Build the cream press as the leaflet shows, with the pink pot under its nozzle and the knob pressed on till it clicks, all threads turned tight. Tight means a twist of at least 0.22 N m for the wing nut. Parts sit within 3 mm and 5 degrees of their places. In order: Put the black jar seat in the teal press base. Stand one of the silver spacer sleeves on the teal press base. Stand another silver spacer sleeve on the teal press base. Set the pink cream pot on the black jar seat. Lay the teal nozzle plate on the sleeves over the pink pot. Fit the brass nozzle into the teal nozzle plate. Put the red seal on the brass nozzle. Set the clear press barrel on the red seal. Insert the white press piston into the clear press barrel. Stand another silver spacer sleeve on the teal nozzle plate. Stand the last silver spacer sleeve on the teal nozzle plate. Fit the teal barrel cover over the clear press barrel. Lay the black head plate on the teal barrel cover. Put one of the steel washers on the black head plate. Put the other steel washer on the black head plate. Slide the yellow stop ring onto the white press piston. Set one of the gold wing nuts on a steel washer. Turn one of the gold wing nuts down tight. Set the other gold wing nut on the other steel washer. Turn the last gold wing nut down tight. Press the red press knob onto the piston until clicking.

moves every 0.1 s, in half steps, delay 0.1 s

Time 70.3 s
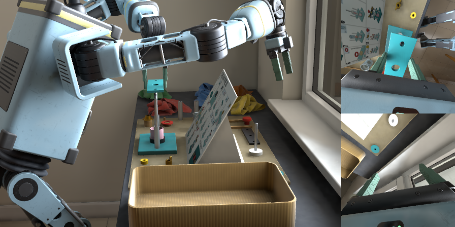C516 R589585653523596487545501590110e525548604 L483600686501600500400501497057e444526750

L501512501
L500510500
L500506500
hold
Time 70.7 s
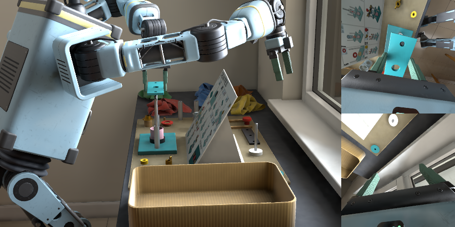C516 R589585653523596487545501590110e525548604 L483602687500600500400500497057e445527750

hold
hold
L500516500
L500536500
L500558500
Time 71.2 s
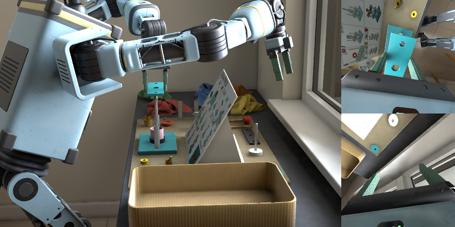C516 R589585653523596487545501590110e525548604 L483604686500600500400500497057e446529750

L500574500
L500580500
L500578500e516536493
L500570500e516532487
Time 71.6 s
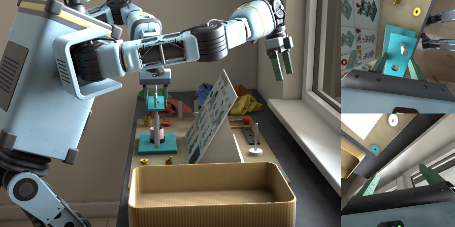C516 R589585653523596487545501590110e525548604 L483620686500600500400500497057e450537749

L500558500e513528490
L500538500
L500520500
L500504500
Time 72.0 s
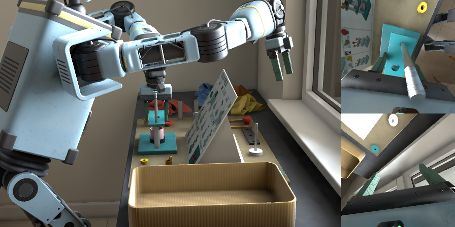C516 R589586653523596487545501590110e525548605 L483631686500600500400500497057e451542748

hold
hold
hold
L500502500500500500512
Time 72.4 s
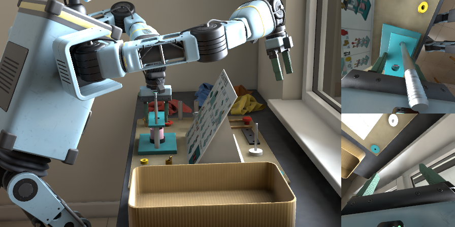C516 R589585653523596487545501590110e525548605 L483631686501600500400501497057e451542748

hold
hold
hold
L500498500
L499490501
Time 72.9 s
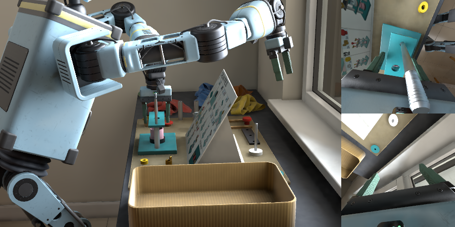C516 R589585653523596487545501590110e525548605 L483632686501600500400501497069e451542748

L493478504
L479472512501500501500
L460474525504500501494
L439488540507500502500
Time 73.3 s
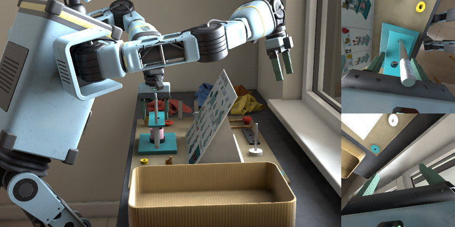C516 R589585653523596487545501590110e525548605 L480627688500600500400500497069e449538751

L423506553508500500494
L423516567511500500500e470476541
L430520577511500500495e467480543
L454520587510500502500e464488546
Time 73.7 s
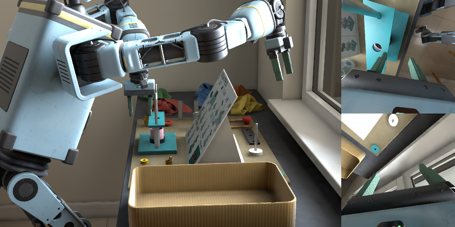C516 R589585653523596487544501590110e525548604 L465628700501600507400501498054e442533760

L475520597510500502496
L500516603511500500500
L516516605511500500496
L528514604510500502500
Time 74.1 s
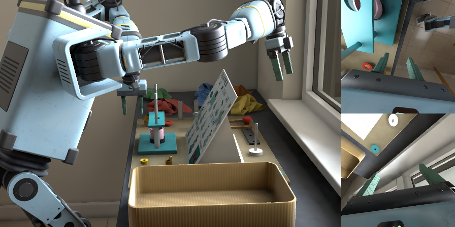C516 R589585653523596487545501590110e525548604 L461633721500599515400501497046e433533771

L533514602510500502495e463526548
L534514601510502502500e457550559
L531514598510502499500e461548549
Re500500500 L529518587510500499500e468544536
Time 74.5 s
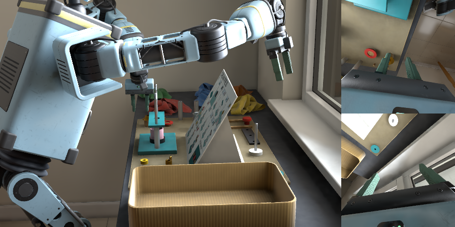C516 R589585653523596487545501590110e525548604 L467636744499598522400500498041e424541782

L523524567e483540522
Re500496500 L515524541503500500500e491526511
L507516521503500500497e499514504
Le500500500
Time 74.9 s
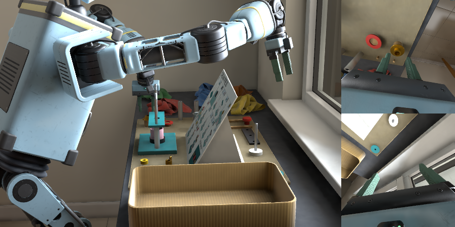C516 R589585653523596487544501590110e525547604 L471640757499597526400500498041e421546785

L497508500500500500500
L504496499
L499504499
hold
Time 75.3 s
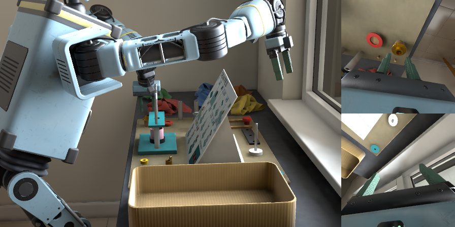C516 R589586653523596487545501590110e525547604 L471641757499596526400500498038e422547785

hold
hold
L500506500
L500514500
L501524499
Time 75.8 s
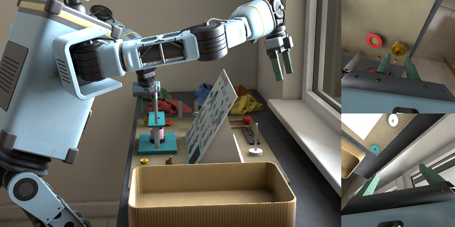C516 R589585653523596487545501590110e525547604 L471642757500596526400500498038e422548785

L501528499e503528503
L501524501e496532507
L501518501e497526506
Le500514503
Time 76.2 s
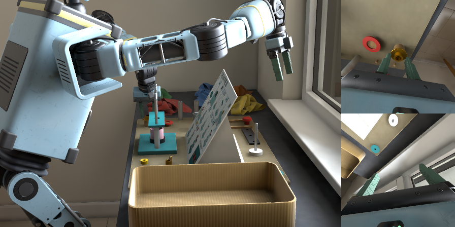C516 R589585653523596487545501590110e524547604 L471647757500596526400500498038e422553786

L499504499
L500498500500502500478
hold
L500500500500500500500
